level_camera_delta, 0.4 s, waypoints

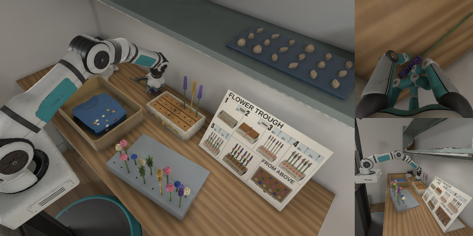R -128 828 932, -21 94 28, 60 -10 79, 33, tips 0 -23 147, -10 3 116, 15 21 147, -15 21 147, 21 7 90. Base. Camera 847, 1 76 65, 100 -2 0

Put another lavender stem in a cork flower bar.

R500500500500500500490t500508500i498501495m498497500r501497500l499500503 B500500500
